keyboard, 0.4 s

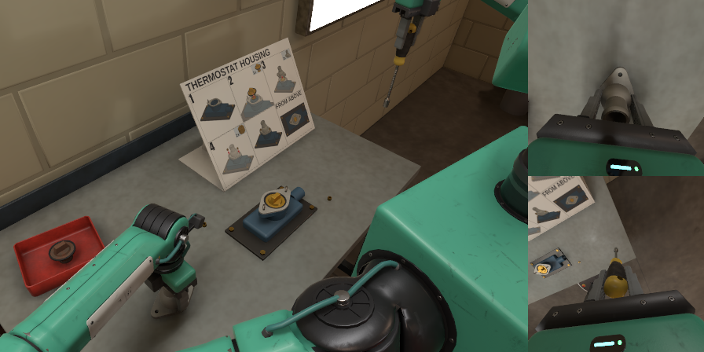R 375 375 930, 0 100 0, 83 0 56, 33. L -143 717 417, 0 100 1, 75 1 -66, 52. Base. Camera 738, 4 67 74, 100 -6 0

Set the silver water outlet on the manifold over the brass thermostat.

R> x10 L> d1 r10 w2 x10
